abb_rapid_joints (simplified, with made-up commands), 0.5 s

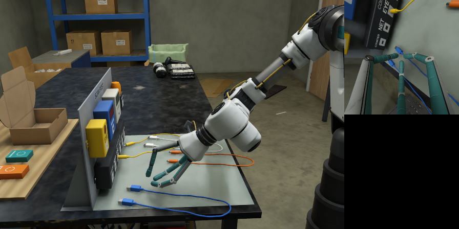R joints 46 10 -83 105 0 -100 -92, 582 86 50, 70 -9 -71, -70 8 -71, 16, tips 0 -18 199, 11 7 200, -12 7 200. Torso joints 348. Camera 453 831 541, 9 -93 -36, -100 -9 -2
MoveAbsJ [46.2,9.7,-83.4,105.0,-0.4,-100.2,-91.9], v10, fine, tool0;
g_MoveTo 16.5;
Set_thumb [0.0,-17.5,199.4];
Set_index [11.0,6.7,199.6];
Set_middle [-11.7,6.6,199.6];
Set_torso [348.3];

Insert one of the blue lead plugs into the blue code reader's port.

MoveAbsJ [46.9,10.2,-83.4,98.4,0.3,-92.8,-92.2], v100, fine, tool0;
g_MoveTo 16.7;
Set_thumb [0.0,-17.7,199.1];
Set_index [11.0,6.6,199.6];
Set_middle [-12.3,6.4,199.2];
